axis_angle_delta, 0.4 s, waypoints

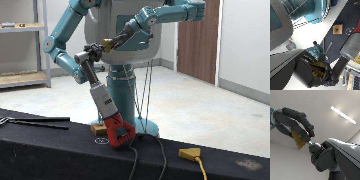R 467 -310 819, 97 19 18, -11 -30 95, 0, tips 16 46 118, 20 54 121, 5 44 120. L 417 -253 835, 21 -94 -29, 84 3 54, 53, tips 14 -12 124, 22 -80 125, 4 -80 126. Camera 1961 -900 1101, -86 43 -27, 45 89 0

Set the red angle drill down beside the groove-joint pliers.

right position: 0.0 0.0 0.2; rotation: -0.34 0.94 0.00 0.5; thumb: 0.5 3.2 -2.5; index: 0.0 -2.0 -1.2; middle: -0.1 -0.6 -0.4
left position: 0.1 0.1 0.0; rotation: 0.20 -0.85 0.49 0.2; gripper: 3.9; thumb: 0.2 -1.5 -0.3; index: -0.1 1.1 -0.2; middle: 0.0 0.6 -0.1
